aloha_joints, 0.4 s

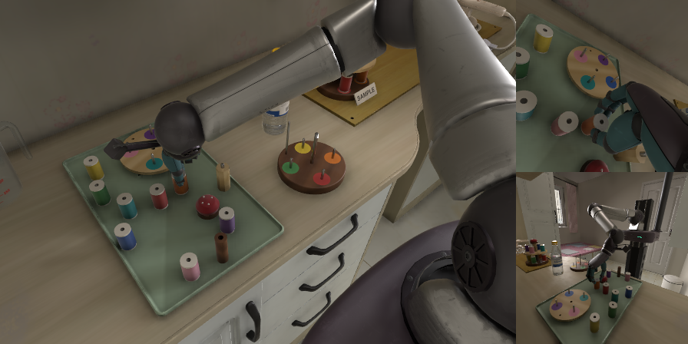R joints 37 85 65 102 49 -66 -78, 589 49 58, 0 0 -100, 94 -34 0, 20, tips 15 30 124, 23 65 125, 6 66 125, -10 40 61, -21 39 55. Torso joints 755. Base. Camera 80 247 613, 54 -43 -72, -61 -79 2
[0.649, 1.492, 1.130, 1.783, 0.847, -1.159, -1.369, 0.21, 0.015, 0.030, 0.124, 0.023, 0.065, 0.125, 0.006, 0.066, 0.125, -0.010, 0.040, 0.061, -0.021, 0.039, 0.055, 0.755, 0.000, 0.000, 0.000]

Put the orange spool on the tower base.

[0.799, 1.339, 1.252, 1.903, 1.002, -1.171, -1.480, 0.06, 0.016, 0.043, 0.120, 0.022, 0.059, 0.124, 0.006, 0.059, 0.123, -0.010, 0.041, 0.058, -0.021, 0.040, 0.052, 0.755, 0.000, 0.000, 0.000]
